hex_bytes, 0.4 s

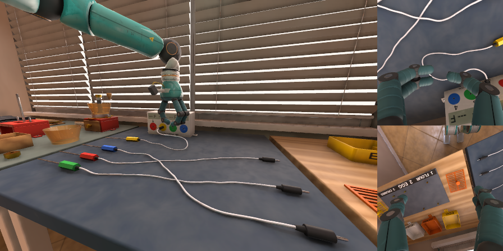R 386 -89 54, 0 100 0, -80 0 60, 126, tips 0 -75 146, 12 74 147, -12 74 147. L -59 91 433, 0 100 -1, -75 0 66, 22, tips 0 20 129, 12 -19 131, -12 -19 130. Base. Head 37 12. Camera 170, 0 21 98, 100 0 0

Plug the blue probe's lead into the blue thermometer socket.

8008008008008008000008008008008008008008008008008EC3D67EA7EB801B8CD36800800800800800800800800800800800800800800
